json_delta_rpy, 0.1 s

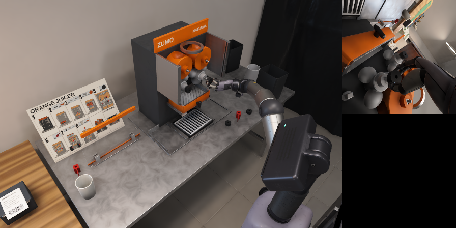R 597 -489 1021, 99 -16 0, 16 99 0, 27, tips 12 19 104, 20 58 106, 5 58 105, -9 36 48. Base. Camera 80 476 1775, 47 -57 -68, -78 -63 0

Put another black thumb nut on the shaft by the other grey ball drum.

{"arm": {"position": {"x": 2.7, "y": -0.7, "z": -0.1}, "grip": 0.15}}
